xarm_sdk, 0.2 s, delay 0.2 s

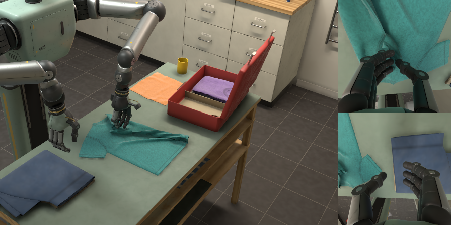R 456 -247 160, 14 9 -99, 1 -100 -9, 36, tips 0 -28 145, 23 27 146, 0 26 146, -23 26 146. L 435 68 52, 0 -16 -99, 6 -99 16, 3, tips 0 11 145, 23 -9 146, 0 -10 147, -23 -9 146. Base. Camera 1434 -1076 1190, -44 69 -58, 82 57 5
right.set_servo_cartesian([456.3, -247.0, 160.0, -174.8, -7.8, 0.1])
right.set_gripper_position(245)
right.move_thumb(0.0, -27.5, 144.7)
right.move_index(23.0, 26.8, 146.3)
right.move_middle(0.0, 26.5, 146.5)
right.move_ring(-23.0, 26.4, 146.4)
left.set_servo_cartesian([434.6, 68.0, 52.3, 170.9, 0.5, 3.6])
left.set_gripper_position(17)
left.move_thumb(0.0, 10.7, 144.9)
left.move_index(23.0, -9.0, 146.4)
left.move_middle(0.0, -9.5, 146.6)
left.move_ring(-23.0, -9.3, 146.3)
base.move(0.0, 0.0, 0.0)

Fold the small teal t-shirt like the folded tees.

right.set_servo_cartesian([466.2, -214.2, 149.5, -174.6, -7.1, 0.1])
right.set_gripper_position(220)
right.move_thumb(0.0, -26.4, 144.4)
right.move_index(23.0, 24.5, 146.3)
right.move_middle(0.0, 24.2, 146.5)
right.move_ring(-23.0, 24.4, 146.5)
left.set_servo_cartesian([434.3, 62.9, 50.2, 175.5, 0.3, 3.2])
left.set_gripper_position(79)
left.move_thumb(0.0, 15.6, 145.0)
left.move_index(23.0, -14.3, 146.4)
left.move_middle(0.0, -13.9, 146.5)
left.move_ring(-23.0, -14.1, 146.3)
